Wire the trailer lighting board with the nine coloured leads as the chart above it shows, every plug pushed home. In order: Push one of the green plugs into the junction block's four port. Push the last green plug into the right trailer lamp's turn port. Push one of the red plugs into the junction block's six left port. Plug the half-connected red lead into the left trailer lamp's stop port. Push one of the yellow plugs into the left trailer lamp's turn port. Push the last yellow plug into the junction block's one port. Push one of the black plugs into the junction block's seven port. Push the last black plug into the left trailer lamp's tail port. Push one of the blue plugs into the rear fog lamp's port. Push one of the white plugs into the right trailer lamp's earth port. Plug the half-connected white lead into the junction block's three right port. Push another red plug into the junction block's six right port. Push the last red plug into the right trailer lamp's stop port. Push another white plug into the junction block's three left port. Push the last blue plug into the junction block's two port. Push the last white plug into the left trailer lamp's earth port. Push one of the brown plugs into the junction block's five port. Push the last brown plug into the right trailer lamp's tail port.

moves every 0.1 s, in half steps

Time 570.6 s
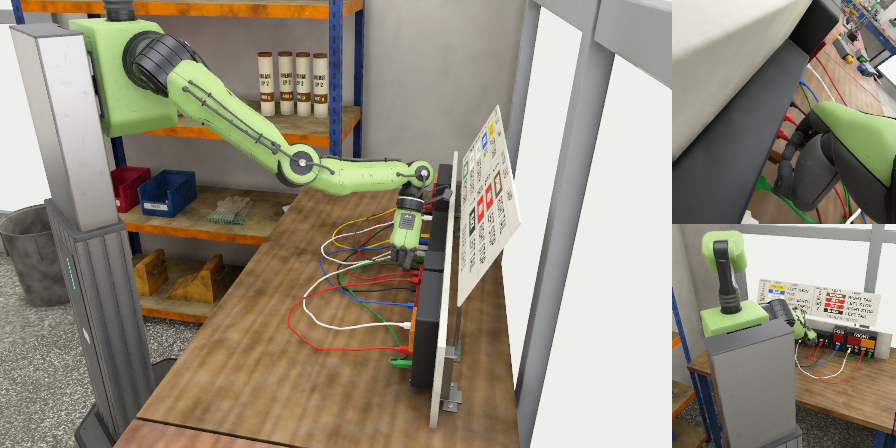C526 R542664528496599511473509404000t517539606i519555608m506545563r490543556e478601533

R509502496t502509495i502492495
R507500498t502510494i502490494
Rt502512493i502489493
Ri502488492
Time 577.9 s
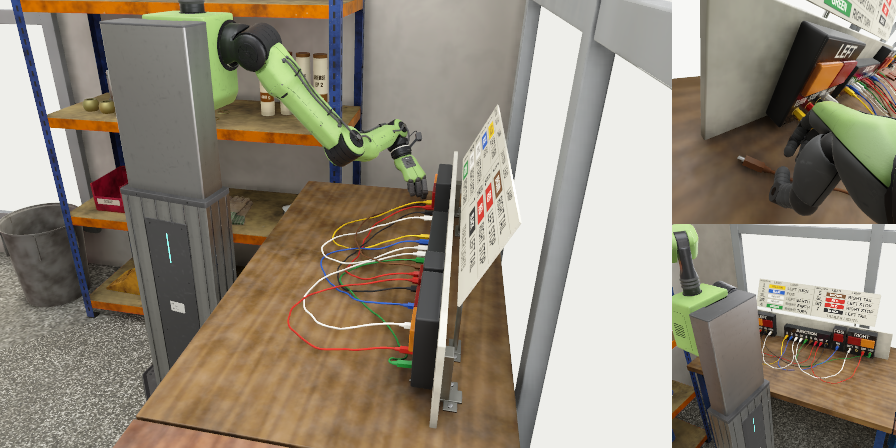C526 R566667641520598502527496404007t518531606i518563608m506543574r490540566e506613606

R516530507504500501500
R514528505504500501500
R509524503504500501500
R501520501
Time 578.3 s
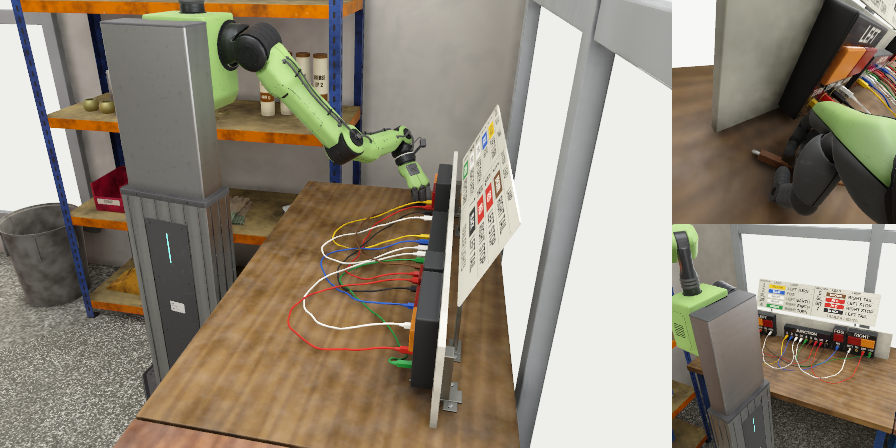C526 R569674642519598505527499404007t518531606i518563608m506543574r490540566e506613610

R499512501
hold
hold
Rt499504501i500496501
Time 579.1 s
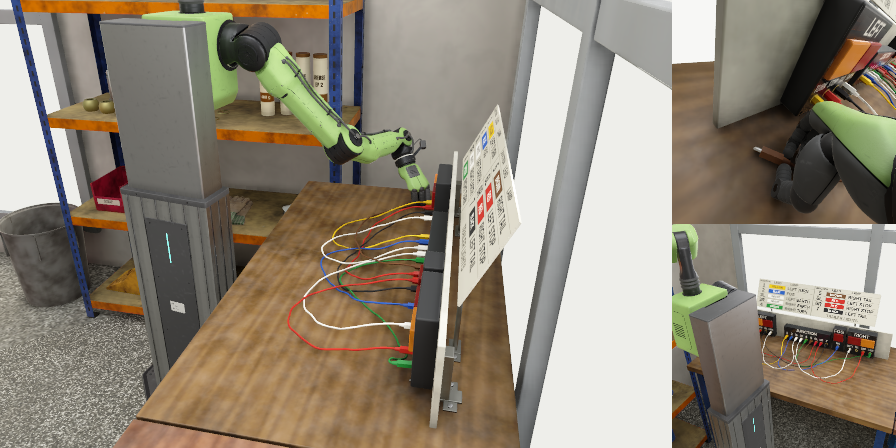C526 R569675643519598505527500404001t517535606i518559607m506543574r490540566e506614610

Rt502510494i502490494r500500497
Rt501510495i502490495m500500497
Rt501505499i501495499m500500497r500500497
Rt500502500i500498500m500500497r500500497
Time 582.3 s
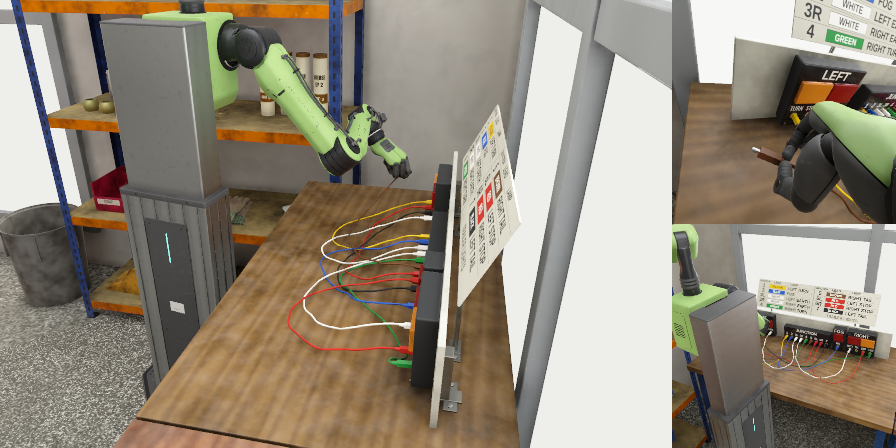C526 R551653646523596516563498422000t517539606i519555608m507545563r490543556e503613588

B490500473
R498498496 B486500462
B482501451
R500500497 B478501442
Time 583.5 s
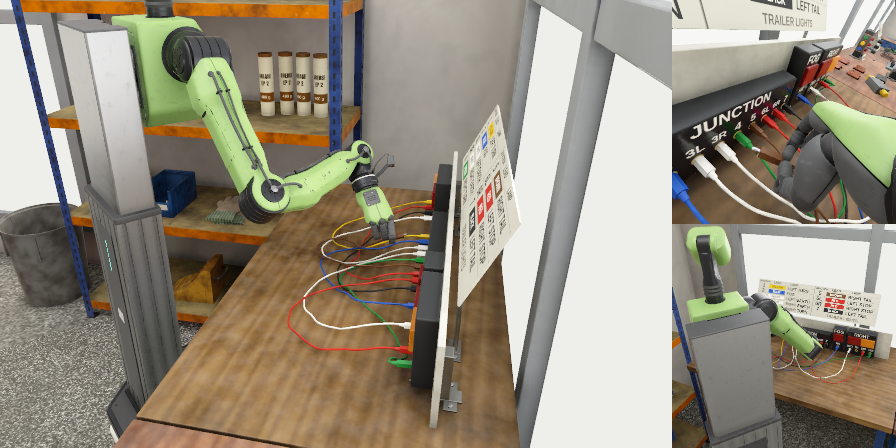C526 R530653536528596501511498401000t517539606i519555608m507545563r490543556e461613516

B473502429
B475502435
B478502442
B482501451
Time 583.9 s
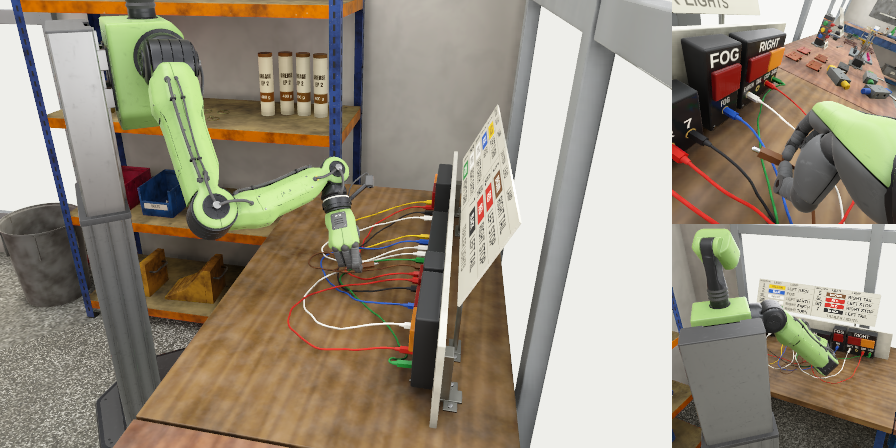C526 R510653504528596496492498400000t517539606i519555608m507545563r490543556e438613497

B485501462
B489501472
R502500502 B493501482
R502498502
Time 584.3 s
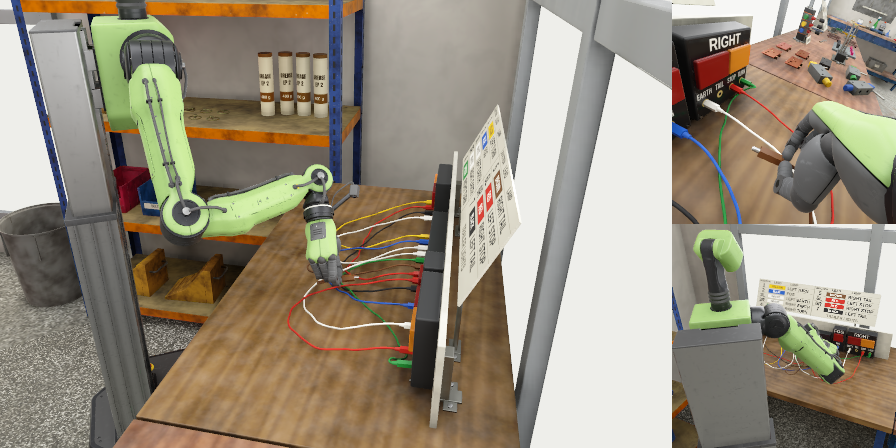C526 R501653494527596494485498401000t517539606i519555608m507545563r490543556e426613490

hold
R502500502
hold
hold
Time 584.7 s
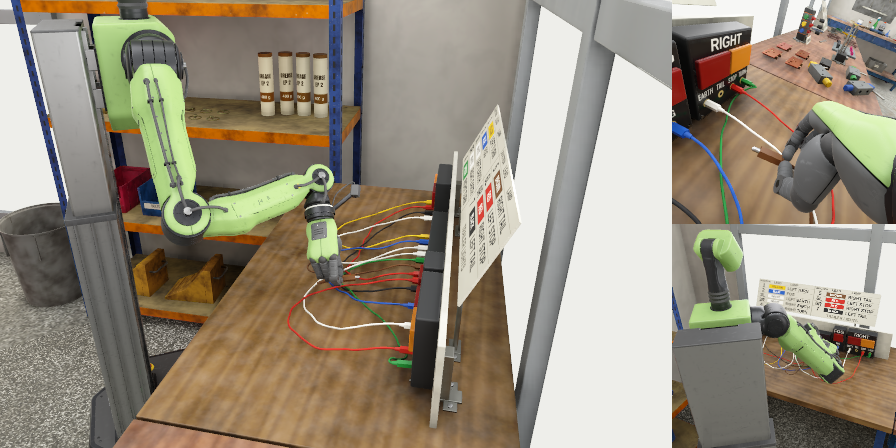C526 R502653494527596494485498401000t517539606i519555608m507545563r490543556e426613490

R505500484496504504500 B500500500
R515500465493510509500
R527502440491514509500
R536506423491516507500
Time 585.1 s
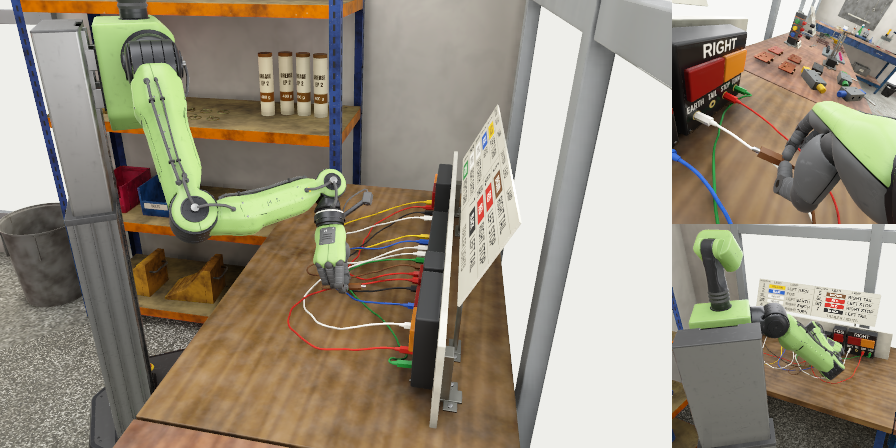C526 R505653485521597487478492403000t517539606i519555608m507545563r490543556e430612490

R541512410492514505500t501506497i501494497
R543518408494514502500t501508496i501493496
R543530418500512498500t502509495i502491495
R545540434504510496500t502510494i502490494
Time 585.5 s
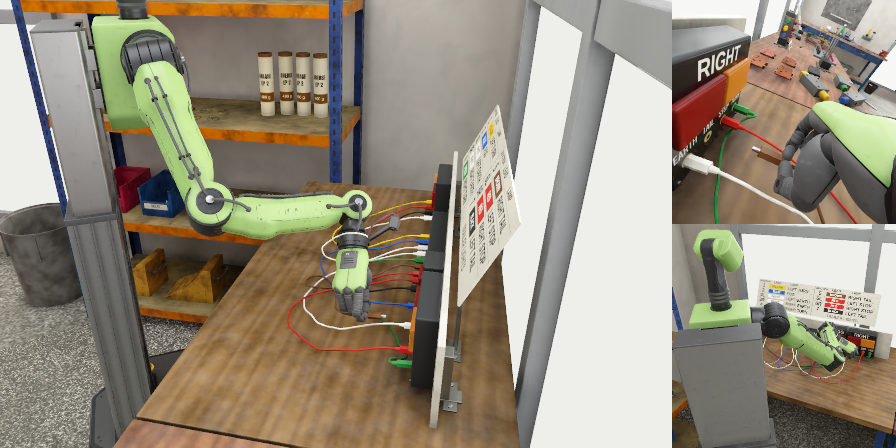C526 R515659467519597484469490406000t517539606i519555608m507545563r490543556e439608491

R537540457507506493500t502511494i502489494
R526534480505502494500t502512493i502488493
R513520493504500496500
R504506500t502513493
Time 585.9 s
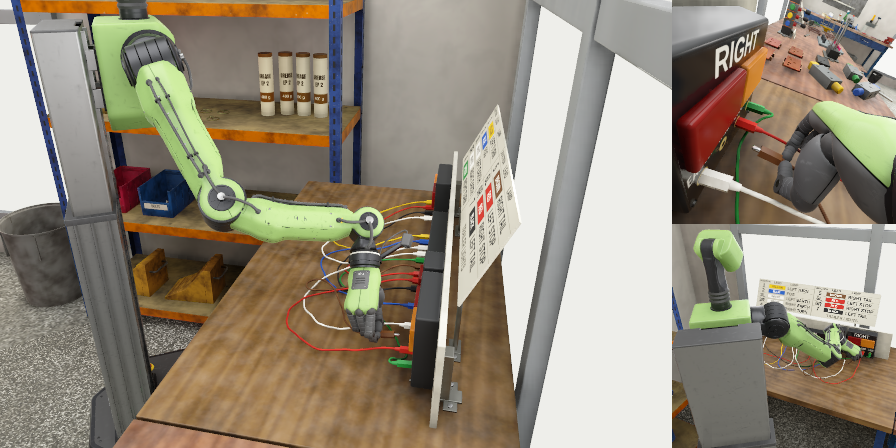C526 R520664462521597488466495406000t517539606i519554608m507545563r490543556e444608494

Rt502509495i502492495
Rt501506497i501495497
R502500498500500500500
R512500495502498506500
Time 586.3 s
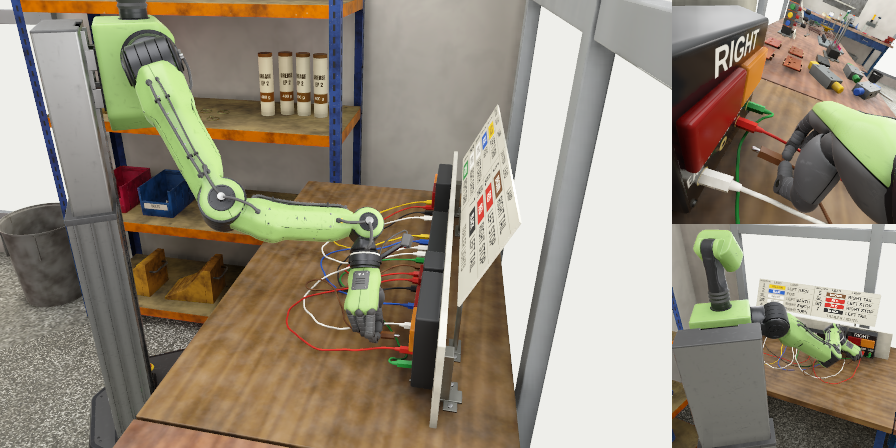C526 R520665462521597488467495406000t517539606i519555608m507545563r490543556e444608494

R521498492507496511500
R528498494509496513500
R526498496511494515500
R520498498511494511500
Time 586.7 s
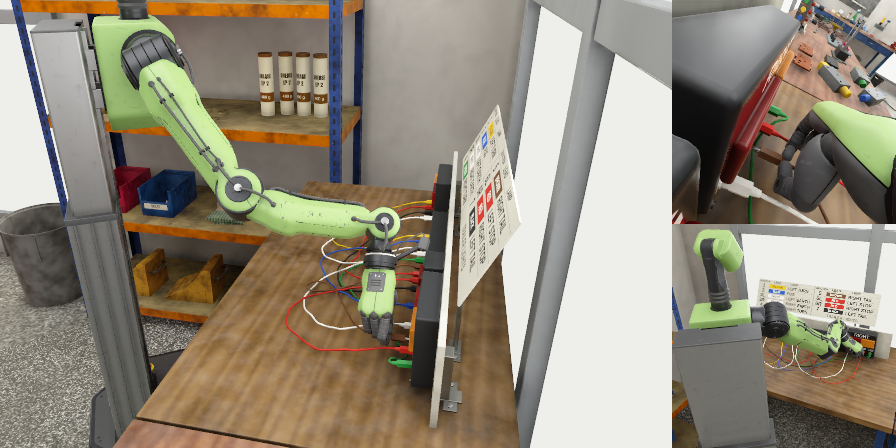C526 R525664461511599496471499404000t517539606i519555608m507545563r490543556e453604498

R516498499509496507500
R512500499
R510500499504500500500
R510500497
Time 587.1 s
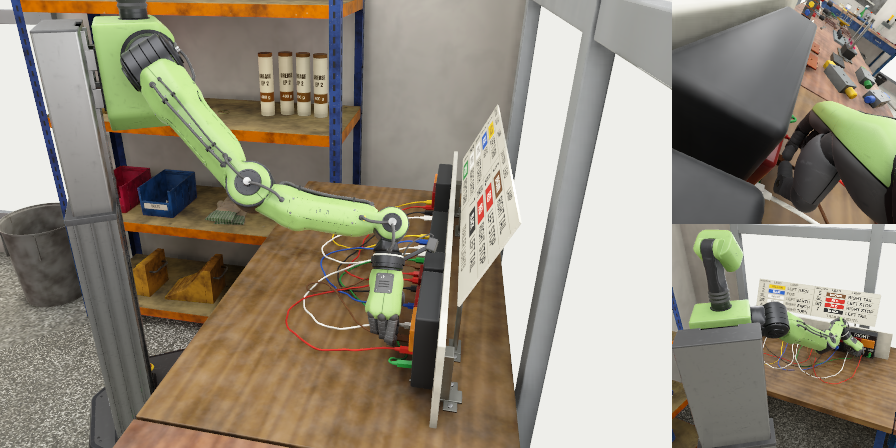C526 R527665461509600500471503404000t517539606i519555608m507545563r490543556e458601501

R510498497502500498500
R510498499502500498500i502493496
Rt503508496i502492496
Rt503509495i502491495
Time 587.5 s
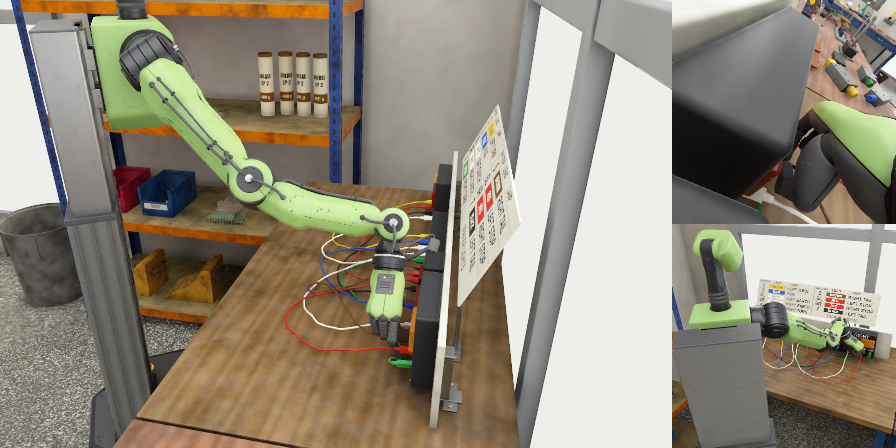C526 R528665460510600501471504404000t516539606i520555608m507545563r490543556e459600501

Rt503510495i501489494
Rt503511494i501488493
R504498502t503513493i501488492
R496498502496498500500
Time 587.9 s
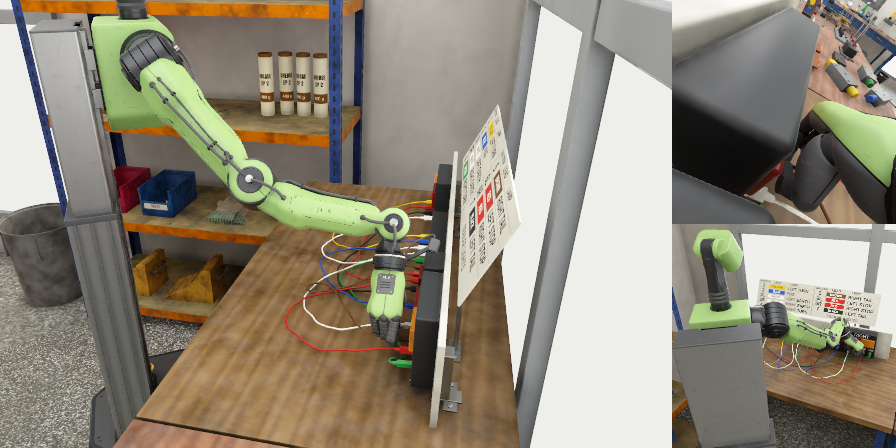C526 R528665461510600501471504404000t516540606i519554608m507545563r490543556e459600501

R486498503494500500500
R476500504492500503500
R472500506492500503500t502509495i502491495
R473498508492500503500t502506497i501494497
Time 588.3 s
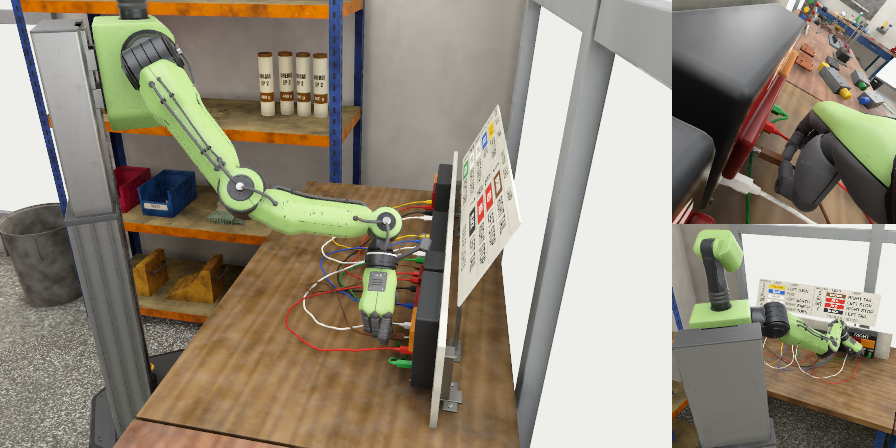C526 R523665462509600496472498404000t516539606i519554608m507545563r490543556e454604499

R475498508494500502500
R484500503
hold
R500500500
hold
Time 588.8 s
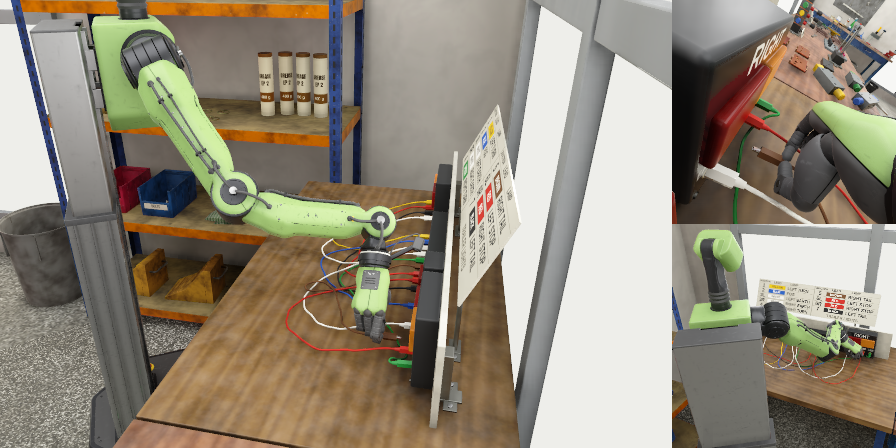C526 R520665462508599493472496404000t517539607i519554608m507545563r490543556e450605497

R502500502
R512500497502500500500
R522500494506502498500
R526500494506502498500
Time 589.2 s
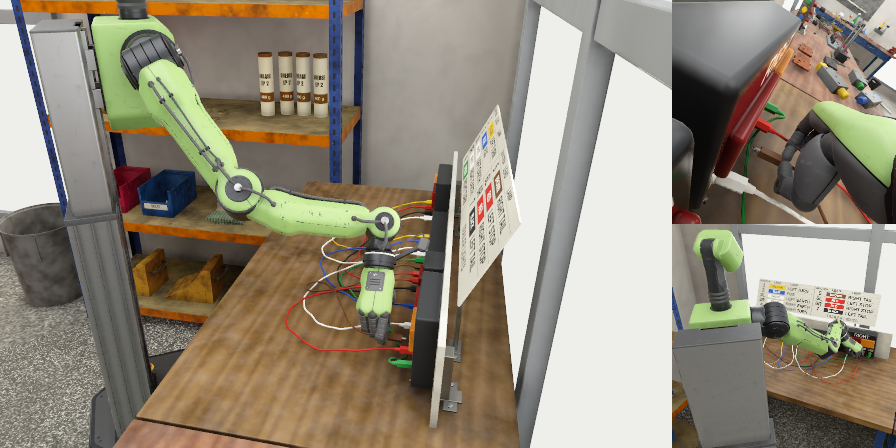C526 R523665461509600496471499404000t517539607i519554608m507545563r490543556e453604499

R522500494506500498500
R516500497504500500500
R510500497504500500500
R508500499
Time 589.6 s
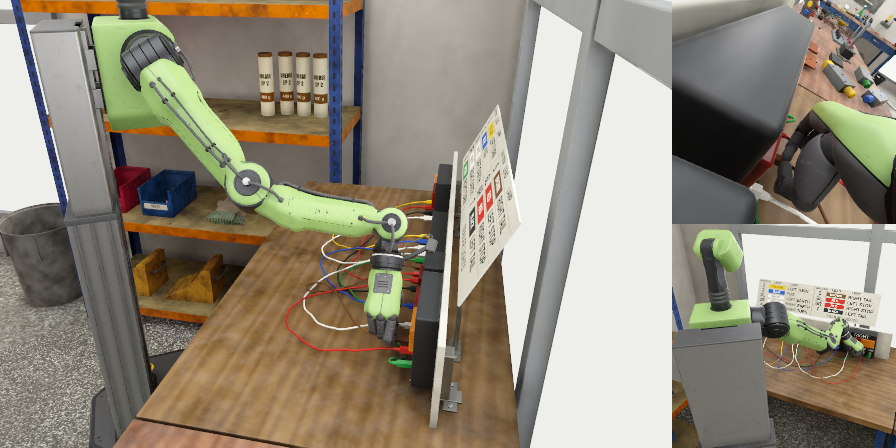C526 R527665461509600499471502404000t517539607i519554608m507545563r490543556e458601501

R508500499502500498500
R510498499502500498500
R510498499
R510498499502500500500t502508496i501492496
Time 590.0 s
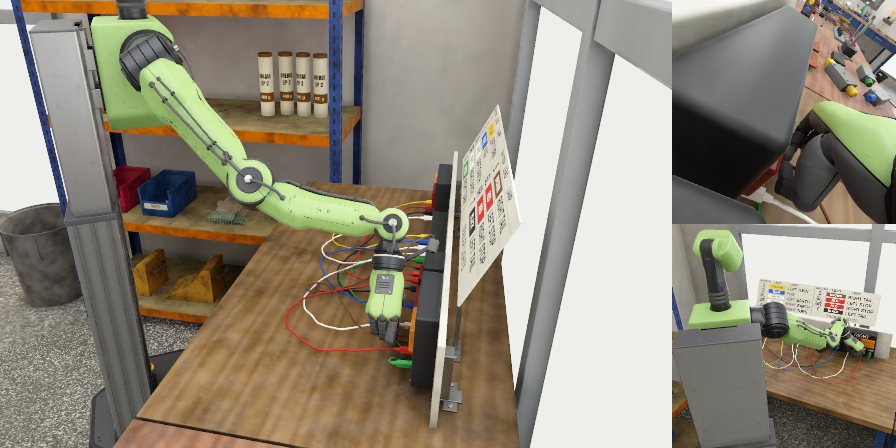C526 R527665460510600501471504405000t516539607i519555608m507545563r490543556e459600501

Rt503509495i502491495
Rt503510494i502490494
R508498499500498498500t503511493i502489493
Rt504513492i503487492
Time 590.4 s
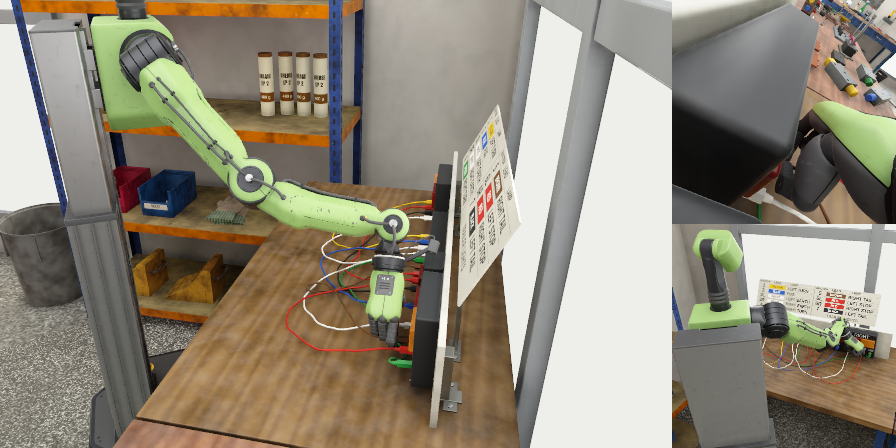C526 R527665460509600501470504405000t516540607i521555609m507545563r490543556e460600501

R502496502498498498500
R498494504496500500500t503513492
R488498503494500502500
R482498503494500502500
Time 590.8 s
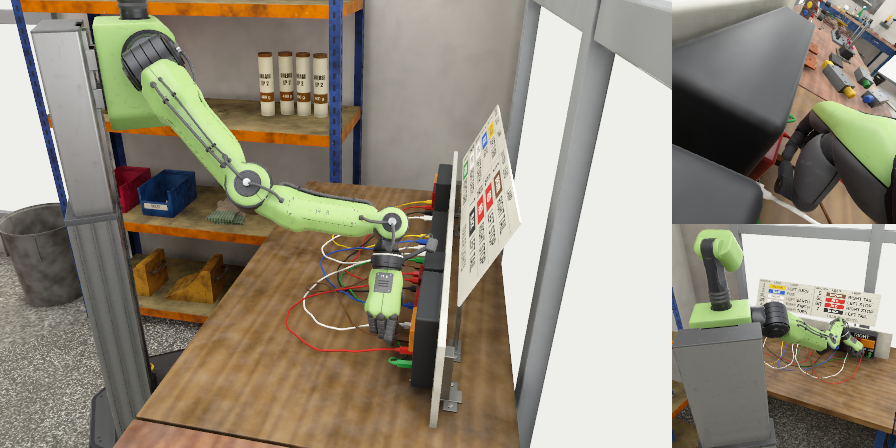C526 R526665461509600498471501404000t516539607i519554608m507545563r490543556e457602500

R476498506494500500500t502509495i502491495
R478496506494500500500t502506497i501494497
R480498506494500502500
R482498505496500502500
